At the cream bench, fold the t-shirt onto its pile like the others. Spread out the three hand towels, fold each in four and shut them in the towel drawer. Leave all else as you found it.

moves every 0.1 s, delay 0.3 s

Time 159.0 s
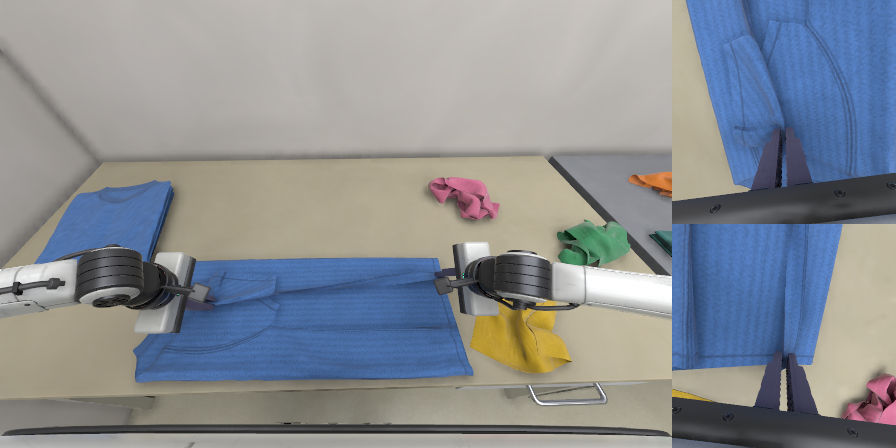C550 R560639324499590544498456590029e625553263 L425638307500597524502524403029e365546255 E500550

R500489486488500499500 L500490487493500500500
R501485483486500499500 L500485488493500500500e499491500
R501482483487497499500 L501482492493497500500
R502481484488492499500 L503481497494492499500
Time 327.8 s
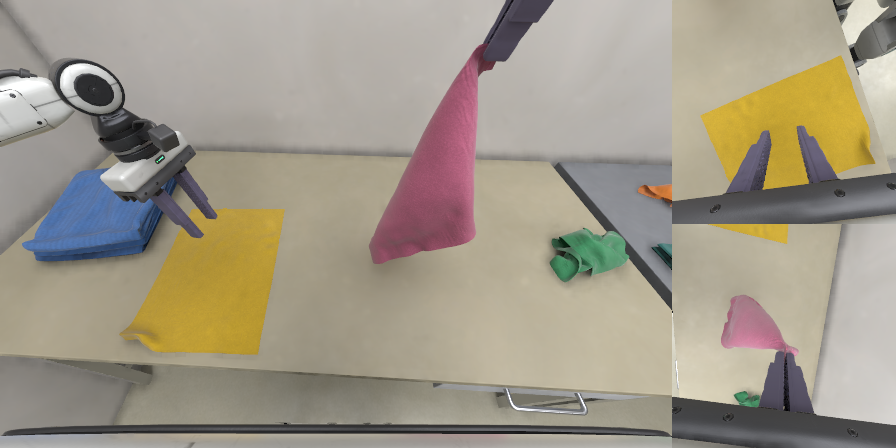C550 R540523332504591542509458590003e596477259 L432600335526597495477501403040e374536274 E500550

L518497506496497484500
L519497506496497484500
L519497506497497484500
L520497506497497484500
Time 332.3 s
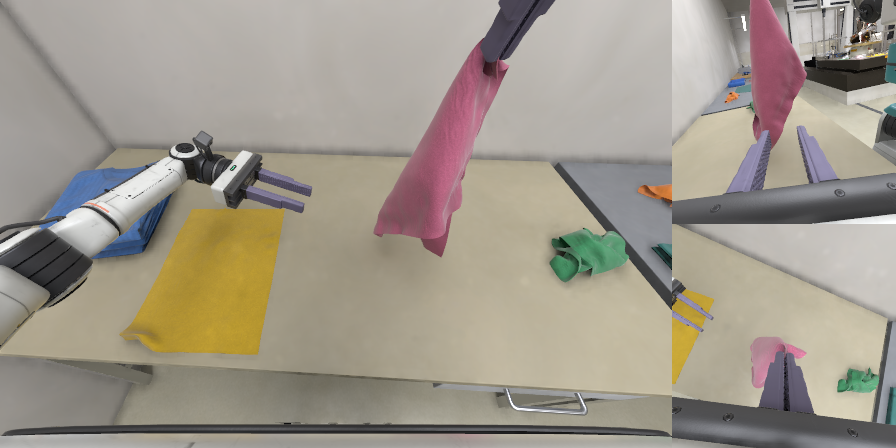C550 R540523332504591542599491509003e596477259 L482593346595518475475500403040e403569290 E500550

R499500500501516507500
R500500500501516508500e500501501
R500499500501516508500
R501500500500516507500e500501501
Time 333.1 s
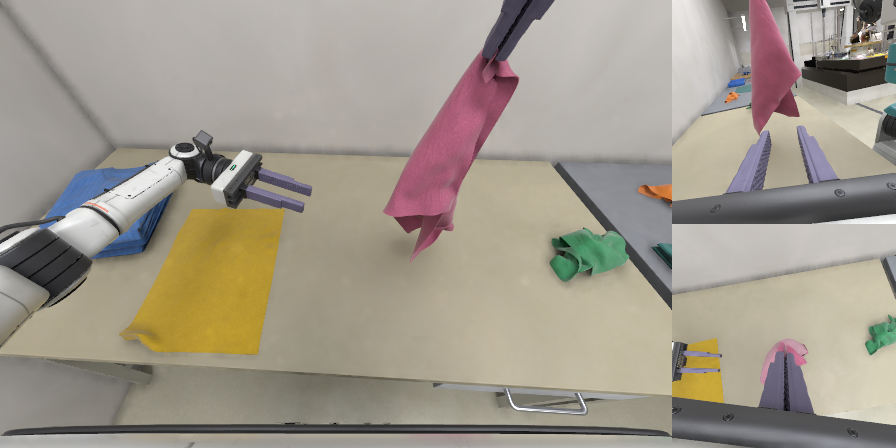C550 R540523332504591542590515458003e596477259 L482593346595518475475500403040e403569290 E500550

R500500500501516507500
R500500500500516507500e499501501
R500499500501516507500
R500500500501516507500e501501500
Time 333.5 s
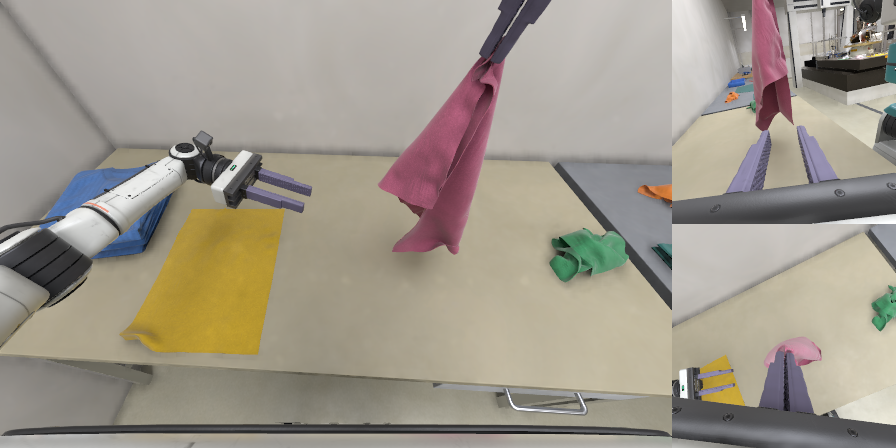C550 R540524332504591542576524440003e596477259 L482593346595518475475500403040e403569290 E500550

R500500499501516508500
R500500500501516508500e501500501
R500500500501515507500
R500500500500509504500
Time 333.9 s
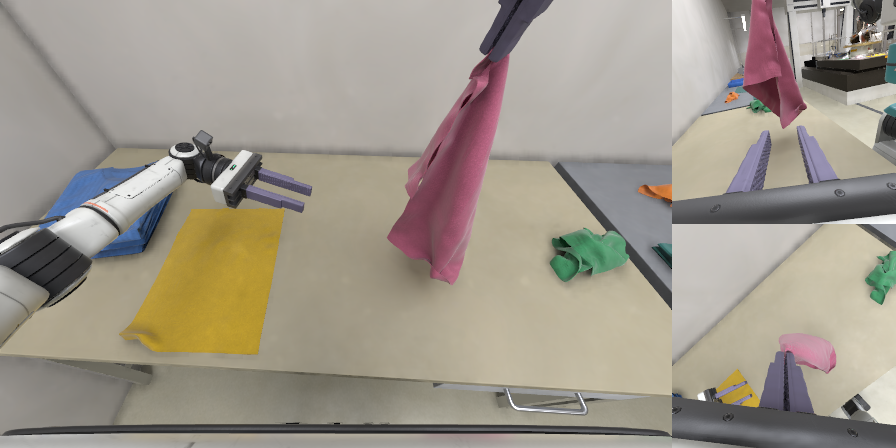C550 R540523332504591542556533424003e596477259 L482593346595518475475500403040e403569290 E500550

hold
R500500500
hold
hold
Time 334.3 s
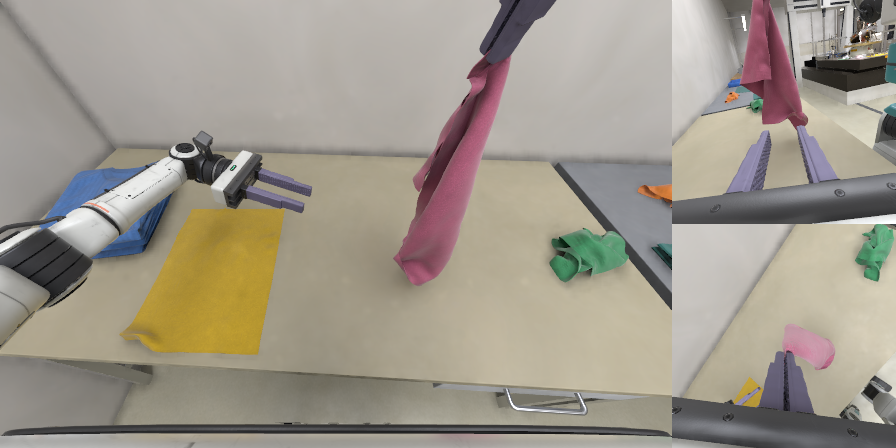C550 R540523332504591542542537417003e596477259 L482593346595518475475500403040e403569290 E500550

hold
hold
hold
hold
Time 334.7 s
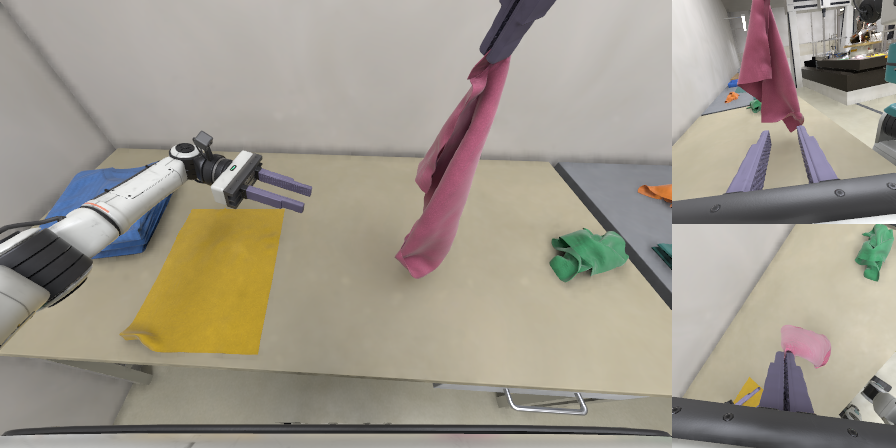C550 R540523332504591542542536417003e596477259 L482593346595518475475500403040e403569290 E500550

hold
hold
hold
hold
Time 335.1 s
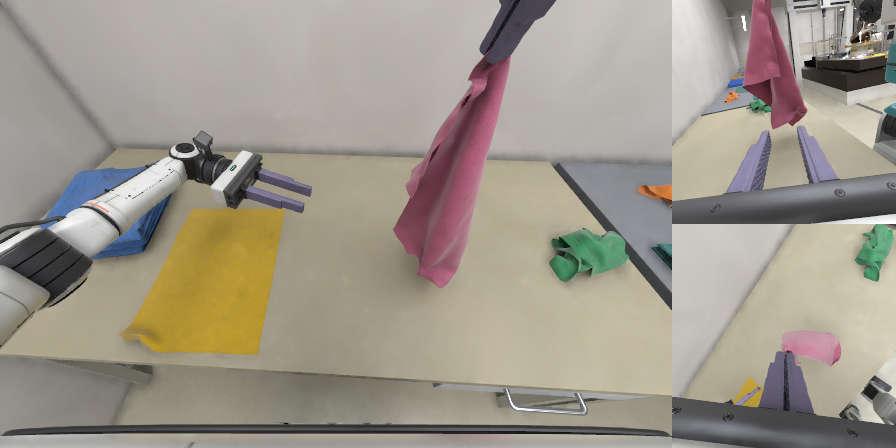C550 R540523332504591542542536417003e596477259 L482593346595518475475500403040e403569290 E500550

hold
hold
hold
hold
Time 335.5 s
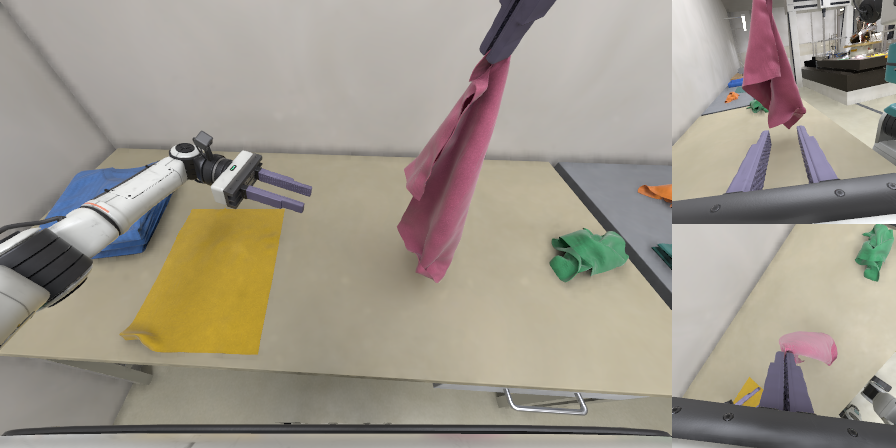C550 R540523332504591542542536417003e596477259 L482593346595518475475500403040e403569290 E500550

hold
hold
hold
hold
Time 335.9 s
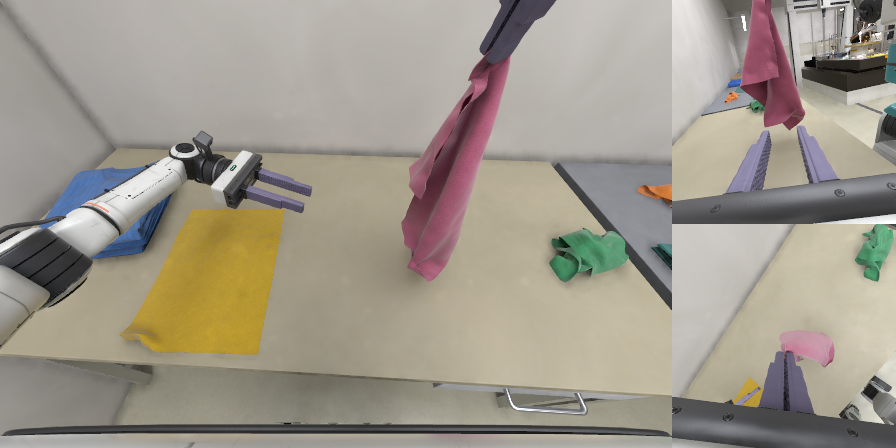C550 R540523332504591542542536417003e596477259 L482593346595518475475500403040e403569290 E500550

hold
hold
hold
hold
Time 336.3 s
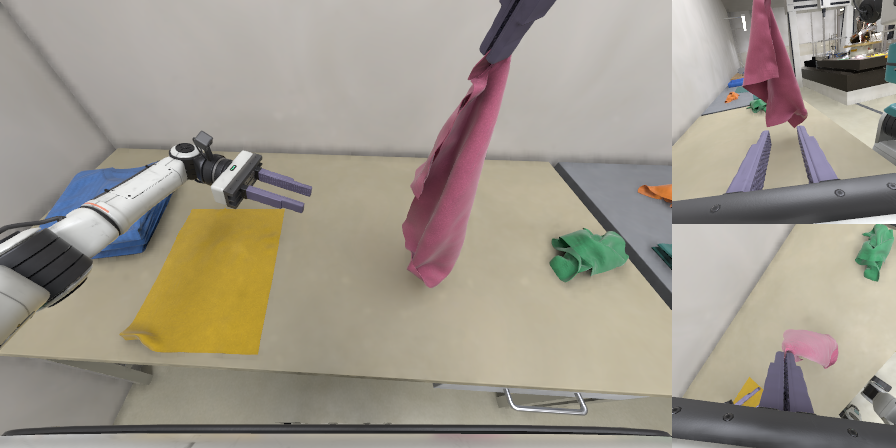C550 R540523332504591542542536417003e596477259 L482593346595518475475500403040e403569290 E500550

hold
hold
hold
hold
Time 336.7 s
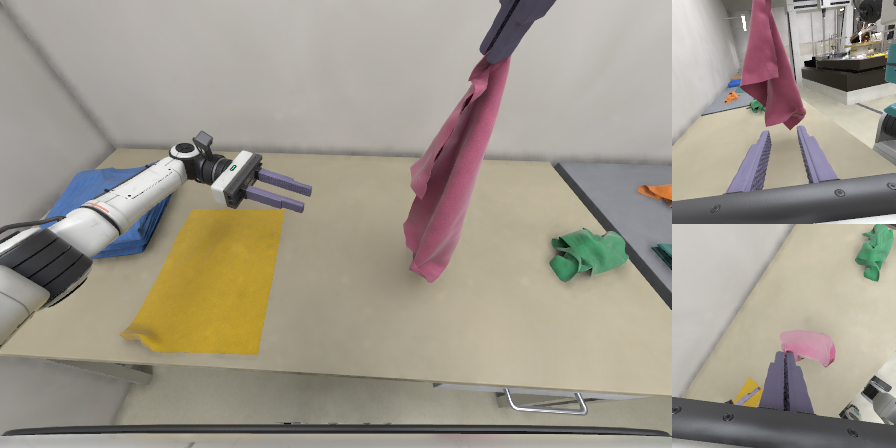C550 R540523332504591542542536417003e596477259 L482593346595518475475500403040e403569290 E500550

hold
hold
hold
hold
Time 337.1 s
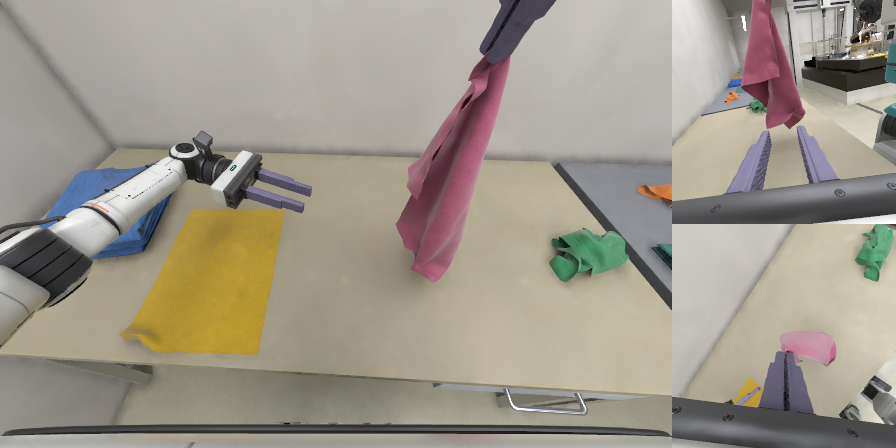C550 R540523332504591542542536417003e596477259 L482593346595518475475500403040e403569290 E500550

hold
hold
hold
hold
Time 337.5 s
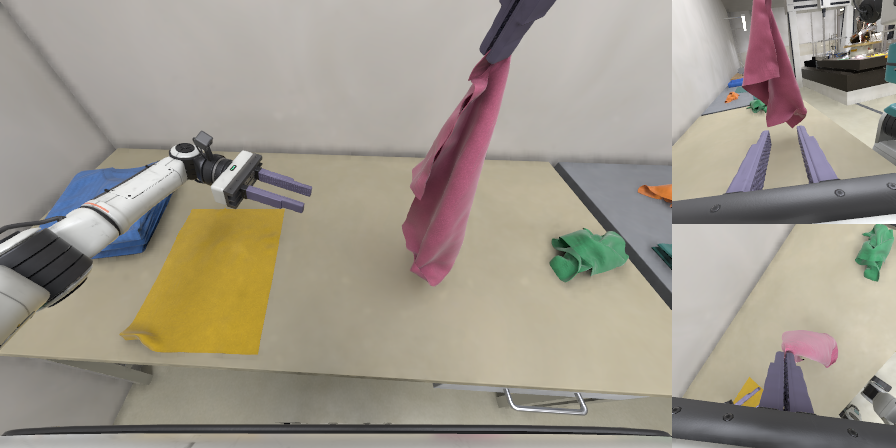C550 R540523332504591542542536417003e596477259 L482593346595518475475500403040e403569290 E500550

hold
hold
hold
hold
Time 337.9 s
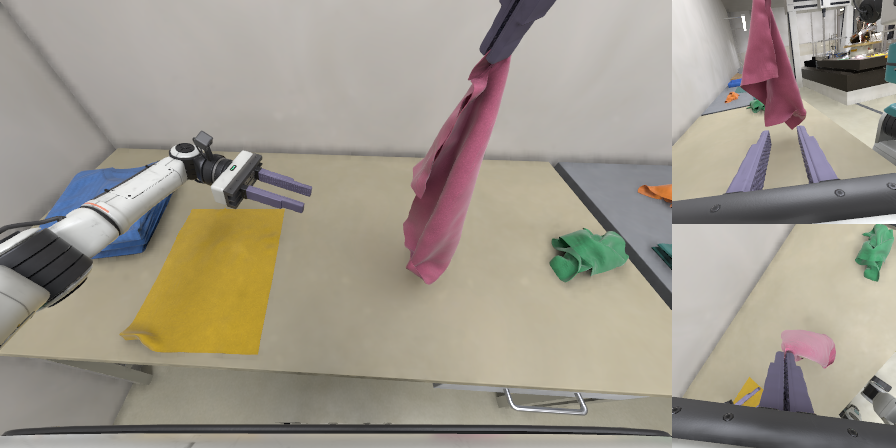C550 R540523332504591542542536417003e596477259 L482593346595518475475500403040e403569290 E500550

hold
hold
hold
hold
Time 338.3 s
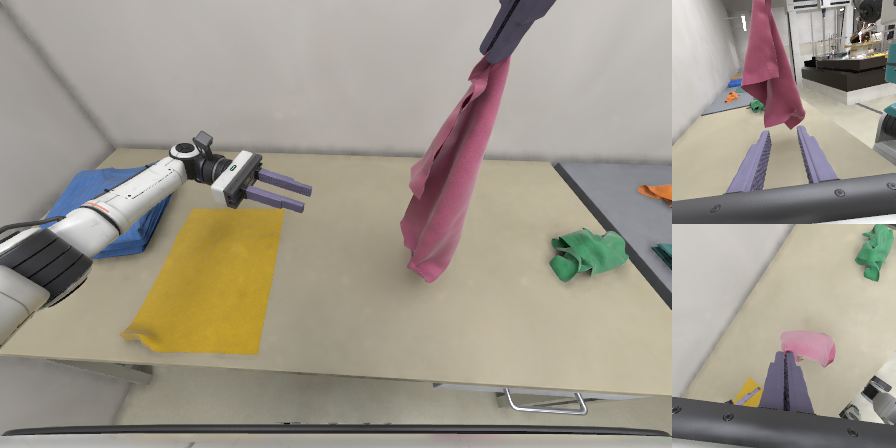C550 R540523332504591542542536417003e596477259 L482593346595518475475500403040e403569290 E500550

hold
hold
hold
hold
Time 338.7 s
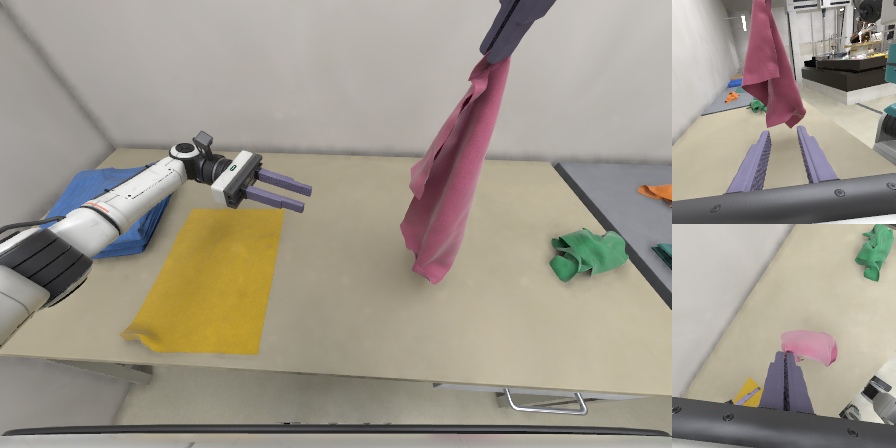C550 R540523332504591542542536417003e596477259 L482593346595518475475500403040e403569290 E500550

R501500500
R504498500500501500500
R509496500500502500500
R514495500500503500500
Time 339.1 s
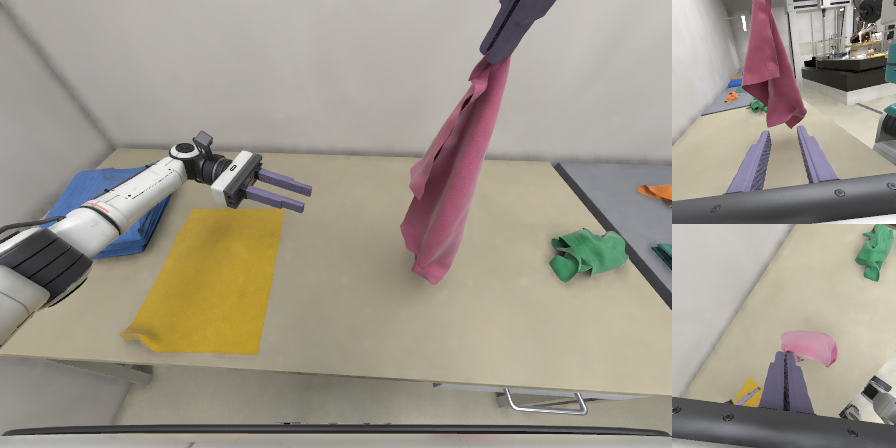C550 R540523332504591542542536417003e596477259 L482593346595518475475500403040e403569290 E500550

R519493499500505500500
R524491499500506500500e506499487
R529490497500507500500e507498483
R534489495500508500500e509499482
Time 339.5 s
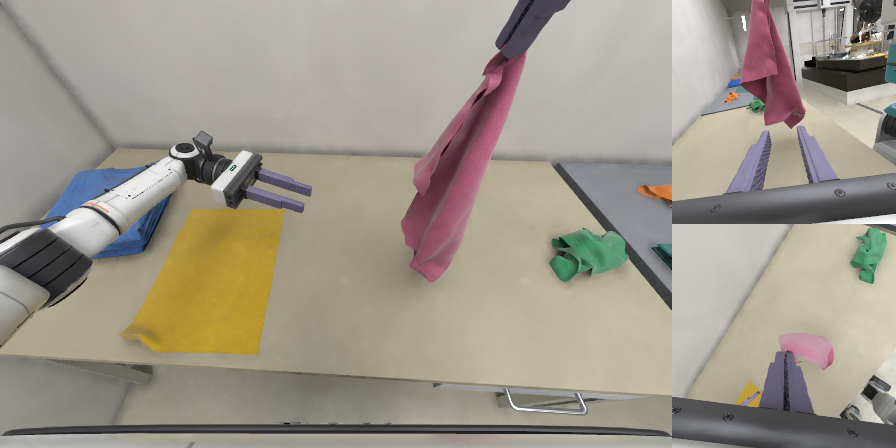C550 R547521332507591542537537415003e598477257 L482593346595518475475500403040e403569290 E500550

R538488494500509500500e509499480
R542488492500510500500e509500478
R545488489500511500500e510501477
R547489486500511500500e510501475
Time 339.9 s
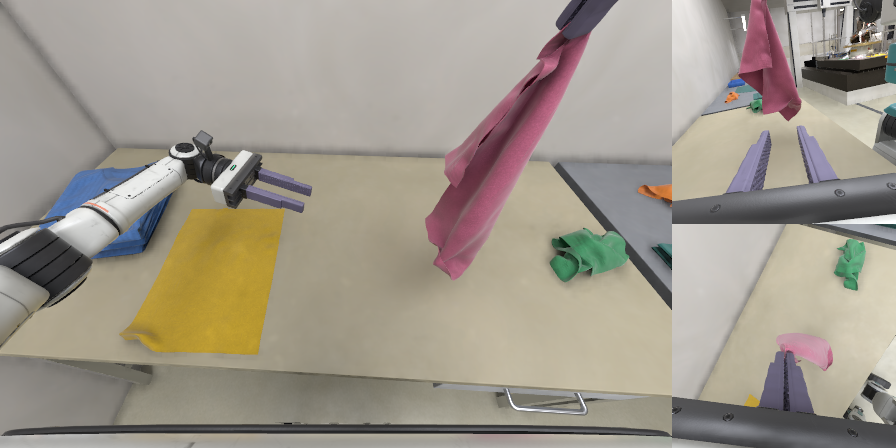C550 R561516330511591541527537411003e602476249 L482593346595518475475500403040e403569290 E500550

R549491482500512500500e510502473
R551493479500512500500e511505472
R552496477500512499500e511507471
R551501475500512499500e511509471
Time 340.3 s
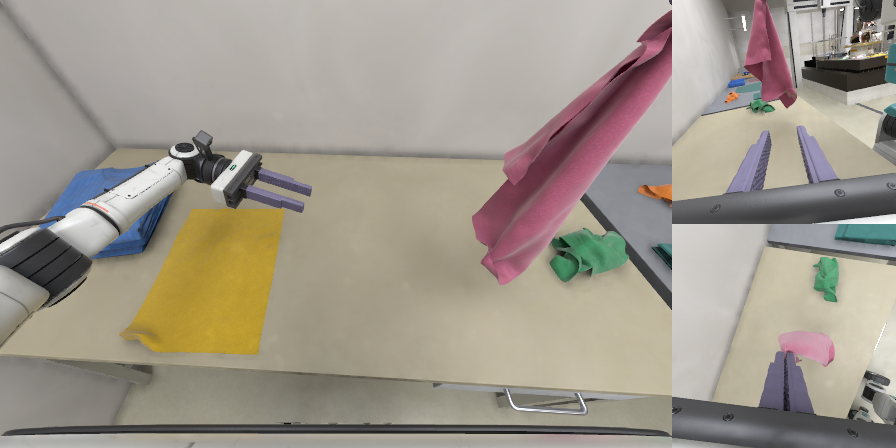C550 R582512324516591539511537408003e607477238 L482593346595518475475500403040e403569290 E500550

R549506473500512499500e512512470
R547512472500511500500e513515471
R543518473500510500500e514519472
R538525475500508500500e516524475
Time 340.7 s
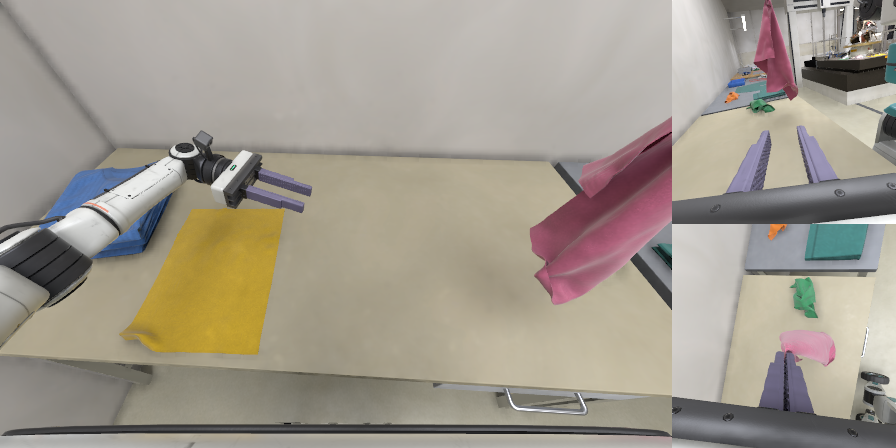C550 R605512313523591536495538408003e613482225 L482593346595518475475500403040e403569290 E500550

R532532478500506500500e520532480
R523536483e524541490
R513535491e526546502
R504531498500499500500e524547513
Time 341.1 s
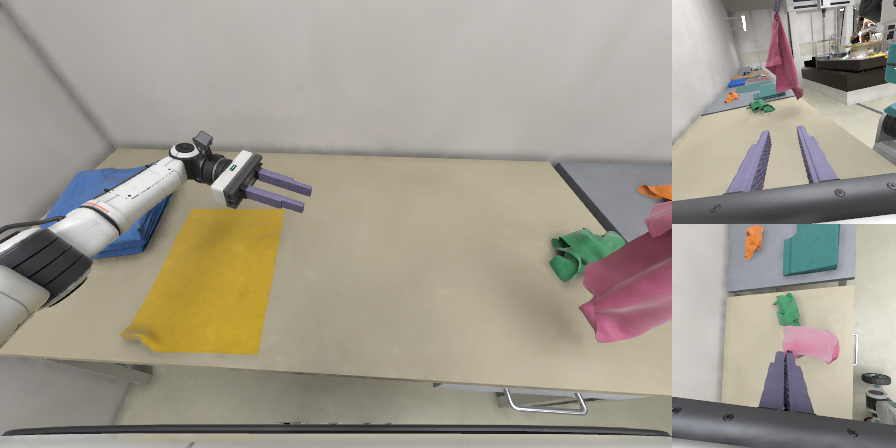C550 R622523302526591534483538409003e621494214 L482593346595518475475500403040e403569290 E500550

R498526501500498500500e520546520
R495520503499497500500e516544526
R494515504499497500500e511539530
R493513504500497500500
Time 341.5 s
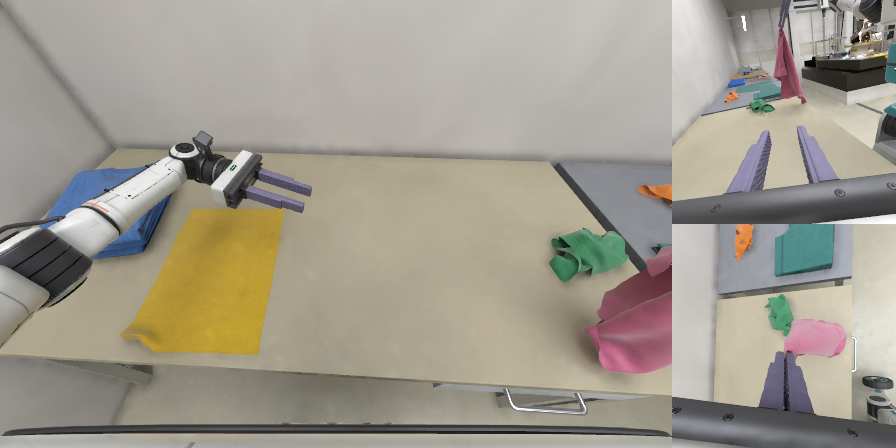C550 R624538301525591535485539409003e631516218 L482593346595518475475500403040e403569290 E500550

R492512504500496500500
R492510504500496500500e502508506
R493508503499497500500e501509508
R495505504500498500500e501506507
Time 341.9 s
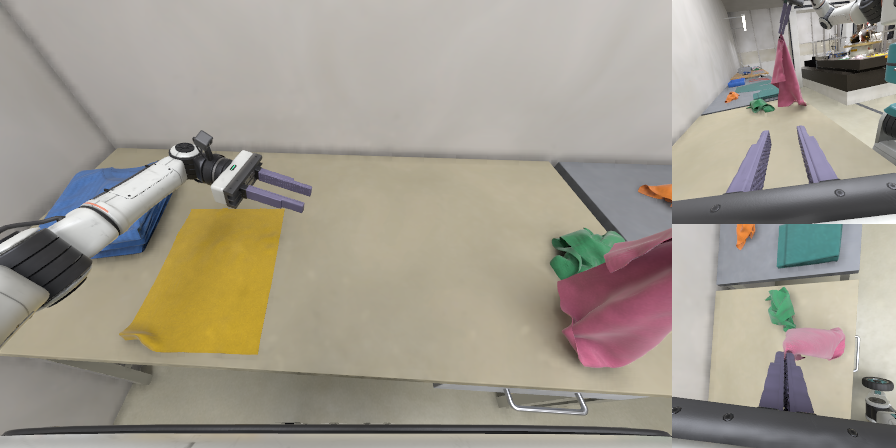C550 R621543302523591536490539409003e635529227 L482593346595518475475500403040e403569290 E500550

R496505503500498500500e501504504
R494504503500497500500e501503503
R490506505500496500500e500502504
R487508508500494501500e500502505
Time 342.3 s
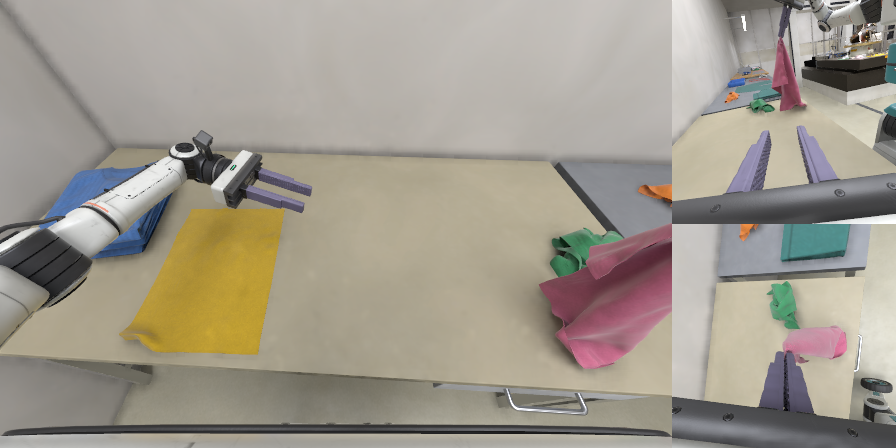C550 R619545304521591537493539408003e635532230 L482593346595518475475500403040e403569290 E500550

R484508509500493501500e500503506
R483506509501493500500e500501507
R483505509501493500500e500501507
R483504509500493501500e499498508 Le500499500
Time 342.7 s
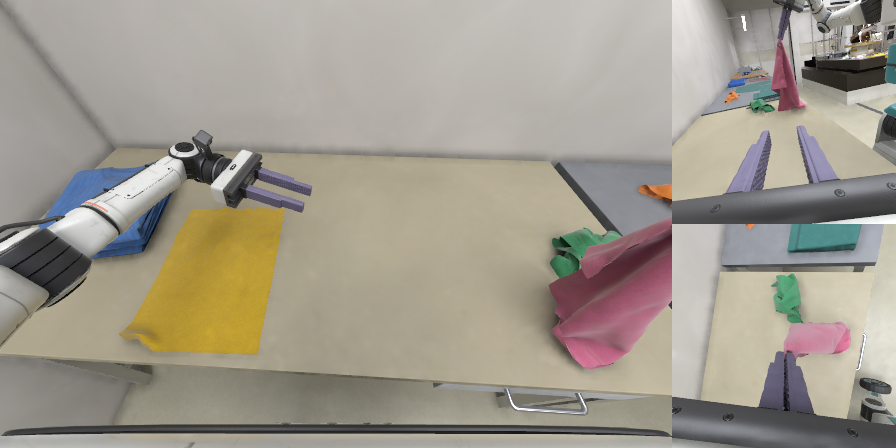C550 R613548307518591538501538408003e635533232 L482593346595518475475500403040e403569290 E500550

R483502509500493501500e499499510
R481500509500492501500e499496508 Le499500500
R484500507500493501500e498495506
R485498506500493501500e498494505
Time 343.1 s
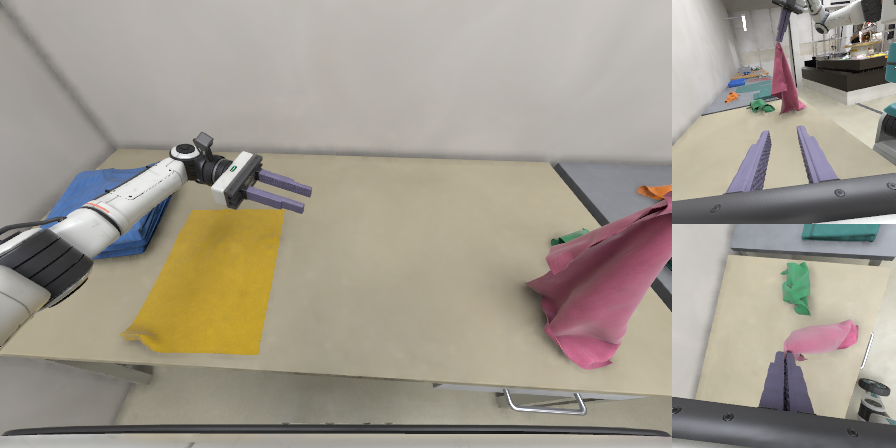C550 R606551311513591540510539409003e635534236 L482594346595518475475500403040e403569290 E500550

R487498505500494500500e498495505
R489499504500495500500e498495504
R490498504501496501500e498495503
R492497503501497501500e499496502
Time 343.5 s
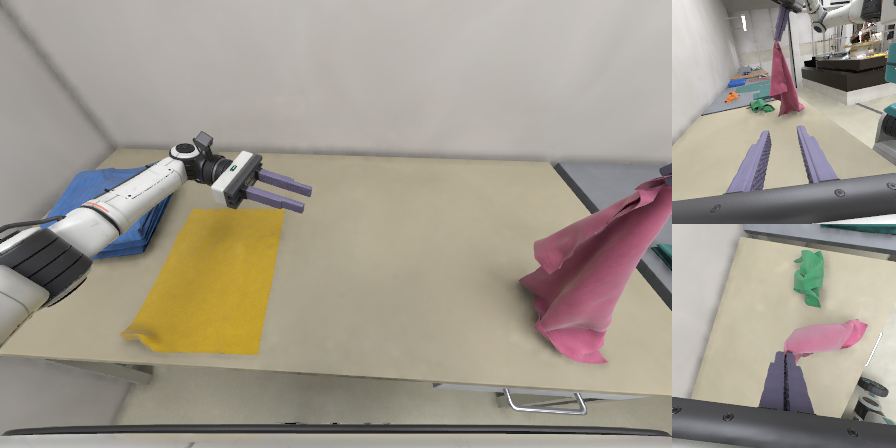C550 R599550314509591541519539410003e634531239 L482594346595518475475500403040e403569290 E500550

R493497502500497500500e499496503
R494498501500497500500e499496502
R496498501500498500500
R497499501
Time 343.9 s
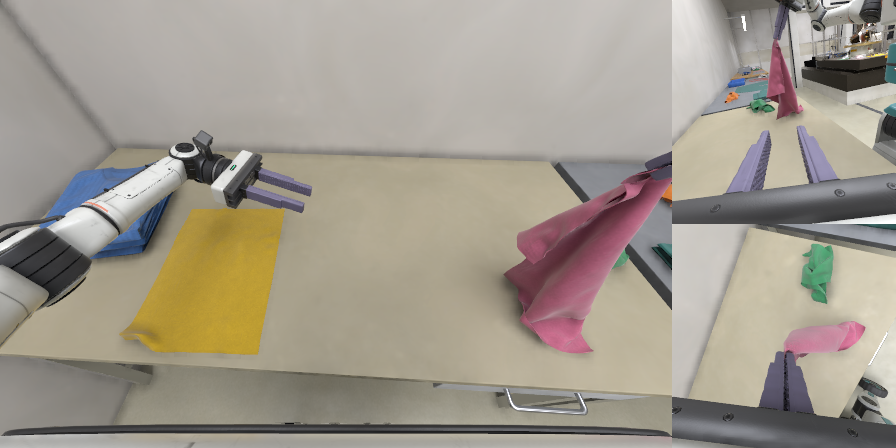C550 R595549315506591542524540411003e634529240 L482593346595518475475500403040e403569290 E500550

R498499501500499500500
hold
hold
hold
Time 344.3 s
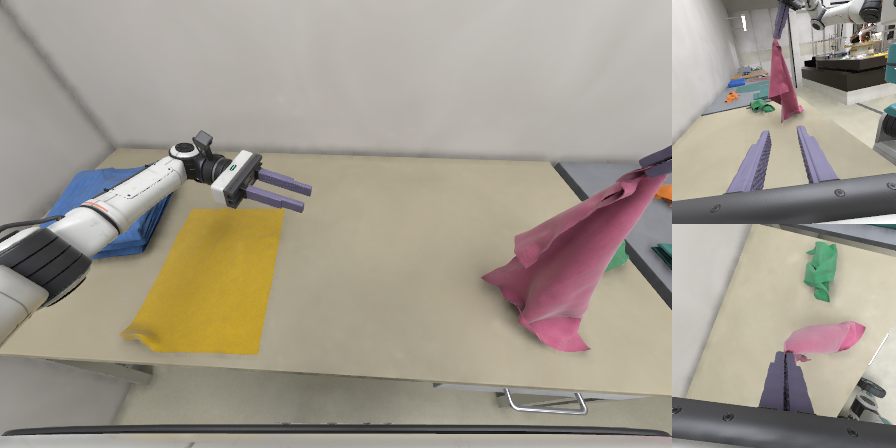C550 R594548315505591542526539412003e634528241 L482593346595518475475500403040e403569290 E500550

hold
hold
R493495504500501501500 L502498498500498499500
R486490508500503502500 L504496495500495499500e485510486
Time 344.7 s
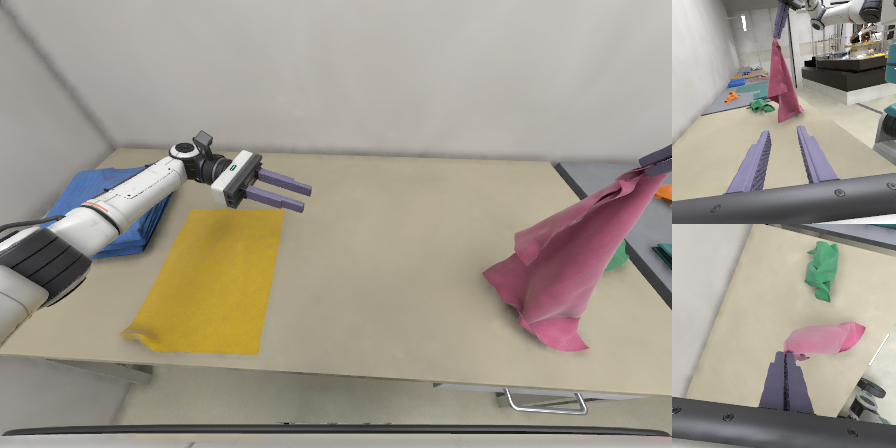C550 R594548315505591542526539412003e634528241 L482593346595518475475500403040e403569290 E500550

R483489510500504502500 L503496494499494499500e483512482
R483490510500504501500 L503495494499494499500e485510483
R484490509501503501500 L505494494500494499500
R484490509501503502500 L506494494500494499500
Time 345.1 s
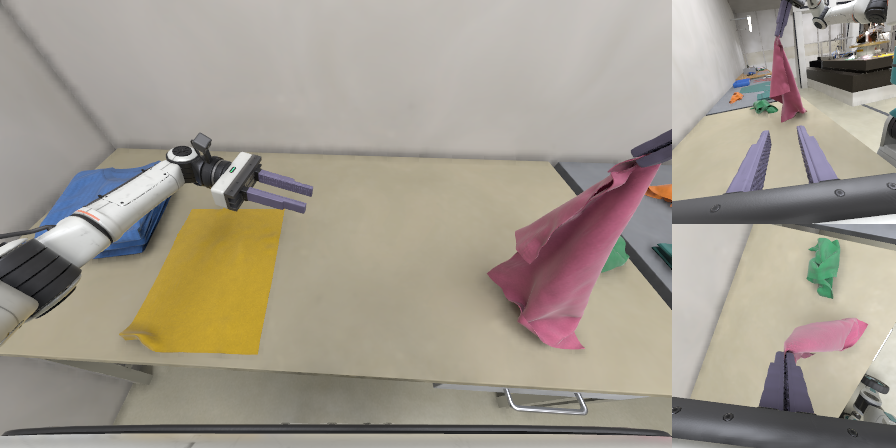C550 R589545318504591542522540411003e632525247 L483592345597516481481500402040e398572285 E500550

R483490509501504502500e492486514 L506495494500494499500
R482491508500504502500 L506495494500494498500
R483491508500503502500 L506495493500494498500
R483491508500503502500 L506495493500495499500
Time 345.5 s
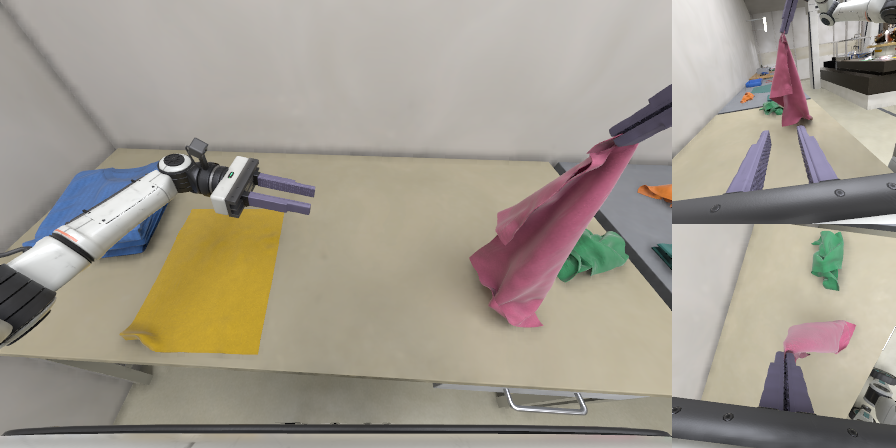C550 R581540323505591542515541410003e629519254 L486589342598515491491500400040e392575279 E500550

R482491507501504502500 L507495494500495499500
R482492507501504501500 L507495494500494499500
R482492507500503501500 L507495493500494499500
R482492507500503502500 L508495493499494499500
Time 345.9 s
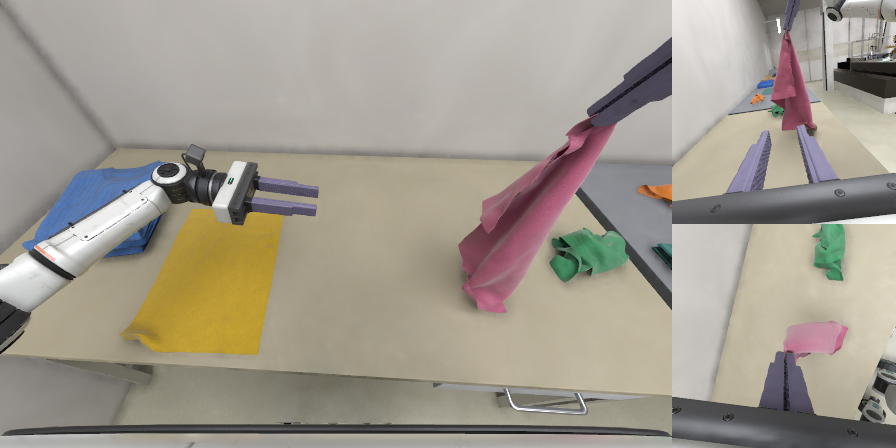C550 R573536326504591542509542410003e624513261 L489587339599513500500500400040e387576273 E500550

R482492507501504502500 L508495493500495499500
R482493506501504502500 L509495493500495499500
R481493506501504502500e488485507 L509494493500495499500
R481493506500504502500e488481503 L510495493500495499500
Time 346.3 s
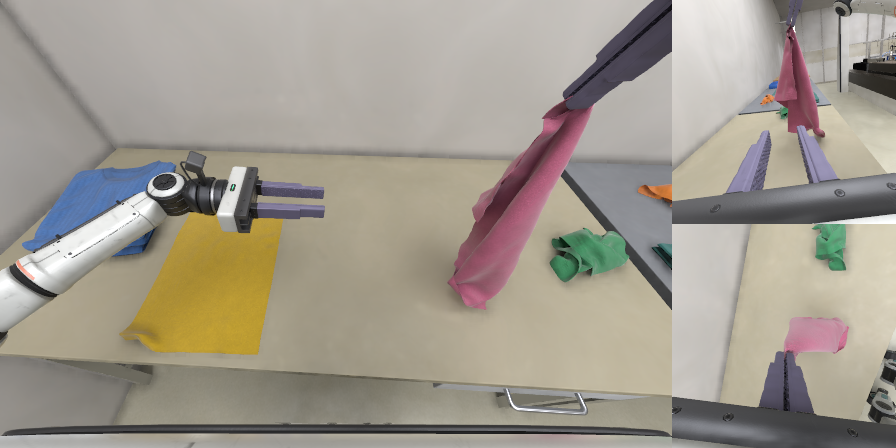C550 R565533329505591542502542409003e619509267 L492585336599512509509500400040e383576268 E500550

R481493506500504502500e487484506 L510494493500495499500
R481493505500503502500e486488508 L510494493500495499500
R481494505501503502500e486487506 L511495492500495499500
R480494505501504502500e486484503 L512495492500495499500
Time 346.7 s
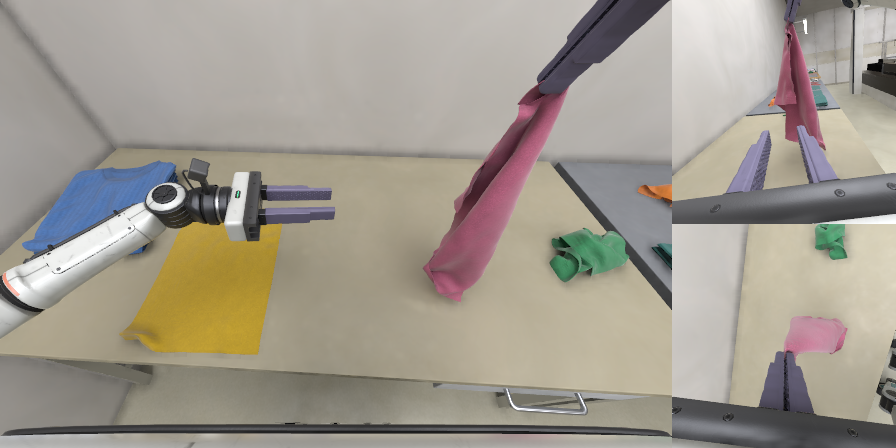C550 R556530332505591542496542409003e613502270 L497582333598511517517500401040e381576265 E500550

R480493505501504502500e484485505 L512495492501495499500
R480494505500504502500e484489507 L512495493501495499500
R480495505500504502500 L513494493500495500500
R481495504501503502500 L512494493500496500500
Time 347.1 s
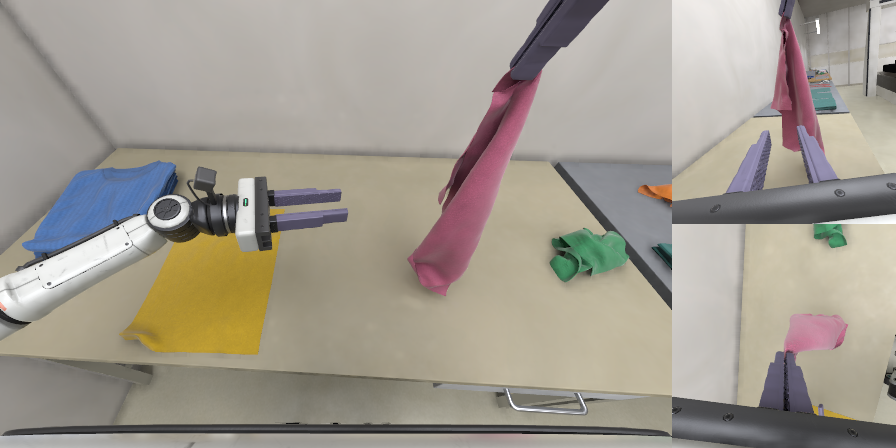C550 R547527334505590542489543410003e606495273 L502580329596509525525500403040e380575264 E500550

R488497502501502502500 L507496495
hold
L500501500500500500500
hold
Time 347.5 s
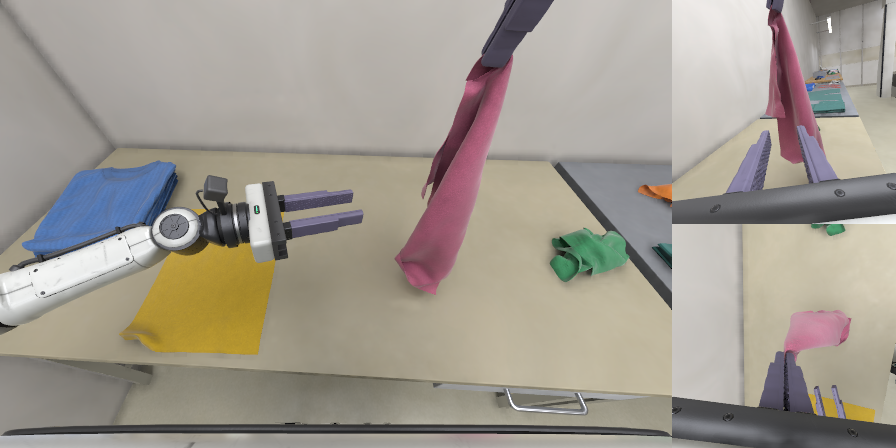C550 R541525335504590542484543411003e601492275 L506578327595509529529500404040e379571266 E500550

L500500500
hold
hold
hold
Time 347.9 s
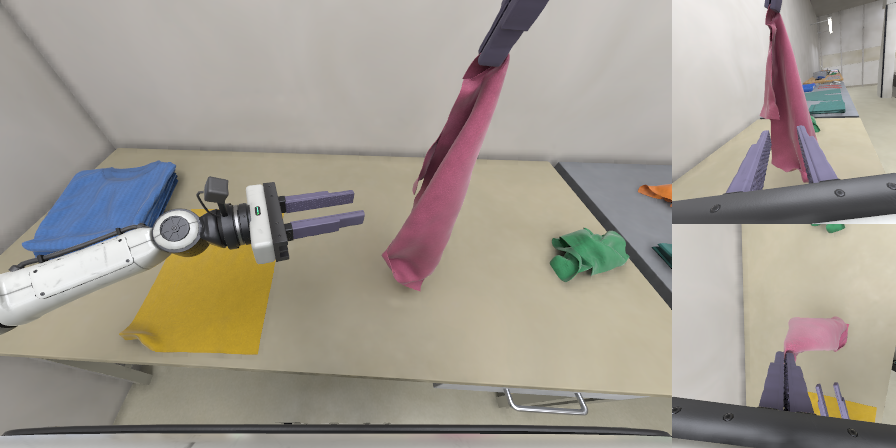C550 R541525335504590543484543411003e601492275 L506578327595509529529500404040e379572266 E500550

hold
hold
R500499500499500499500
hold
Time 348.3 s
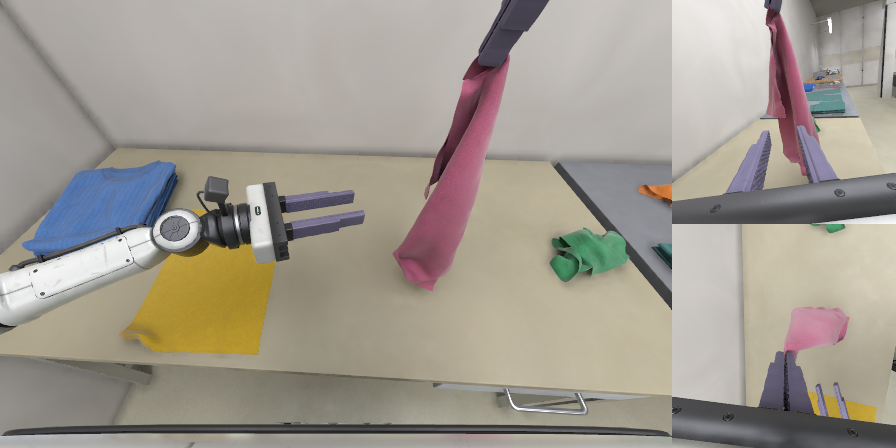C550 R541525335504590543484543411003e601492275 L506578327595509529529500404040e379572266 E500550

R500500500500500500500
hold
hold
hold
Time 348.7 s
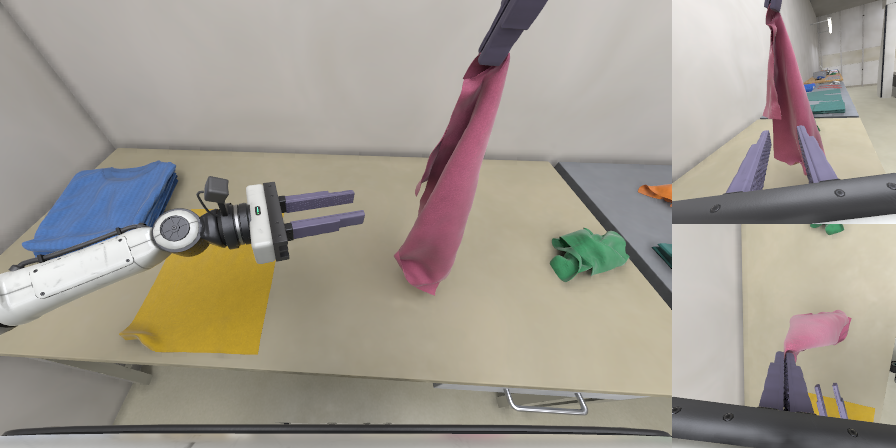C550 R541525335505591542484542411003e600492276 L506578327595509529529500404040e379572266 E500550

hold
hold
hold
hold
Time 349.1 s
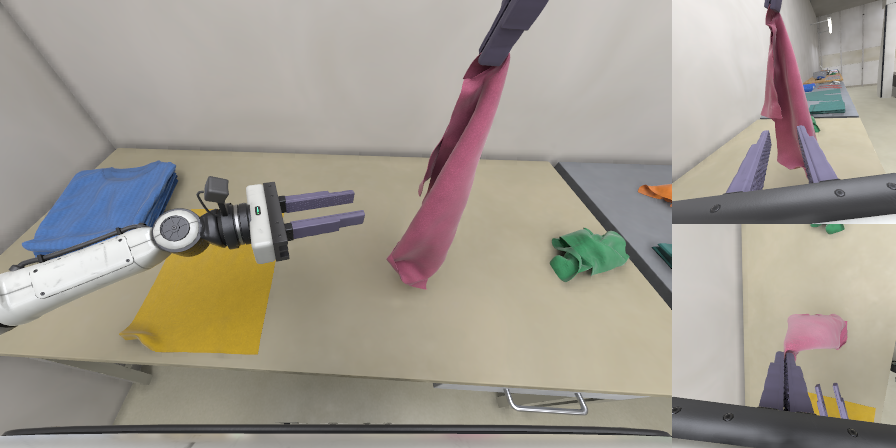C550 R541525335505591542484542411003e600492276 L506578327595509529529500404040e379572266 E500550

hold
hold
hold
hold
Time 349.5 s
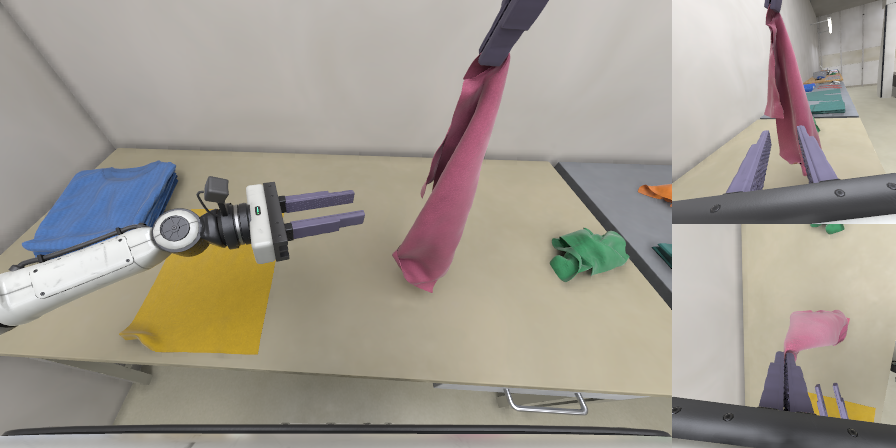C550 R541525335505591542484542411003e600492276 L506578327595509529529500404040e379572266 E500550

hold
hold
hold
hold
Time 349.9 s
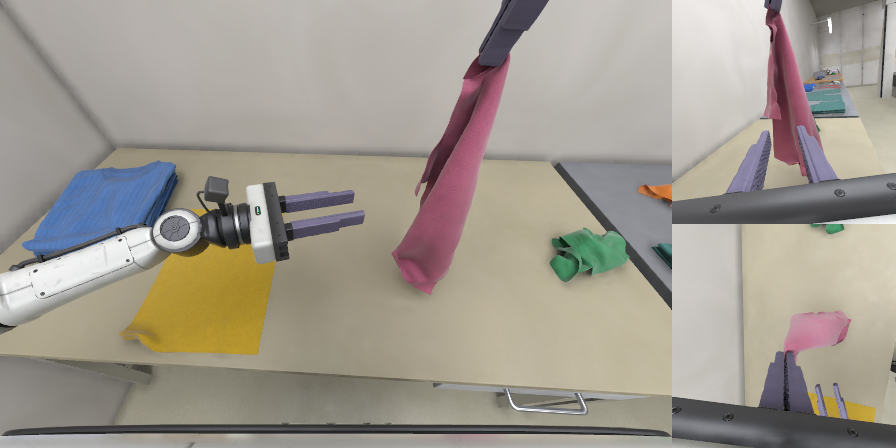C550 R541525335505591542484542411003e600492276 L506578327595509529529500404040e379572266 E500550

hold
hold
hold
hold
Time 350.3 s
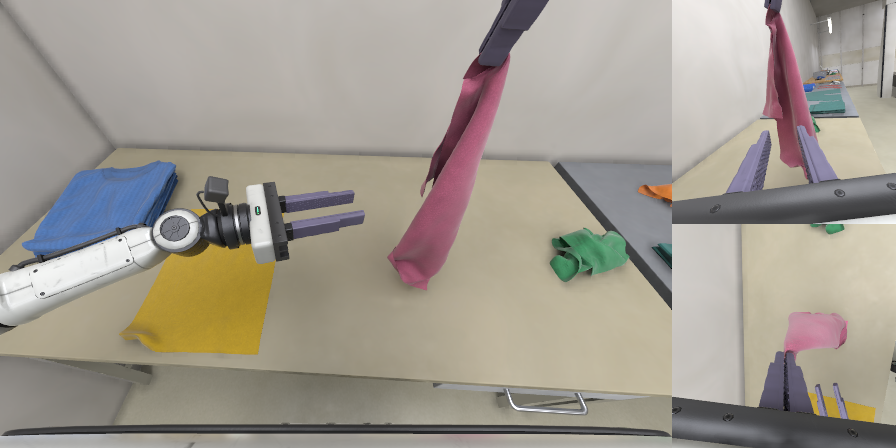C550 R541525335505591542484542411003e600492276 L506578327595509529529500404040e379572266 E500550

hold
hold
hold
hold
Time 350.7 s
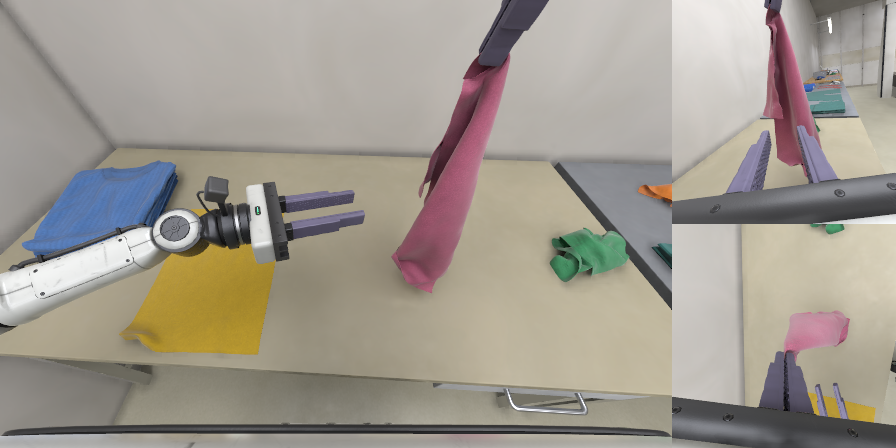C550 R541525335505591542484542411003e600492276 L506578327595509529529500404040e379572266 E500550

L509500504500496500503
L518499506500492499500
L522498506500491498505e510458538
L522499508500490499500e518456541
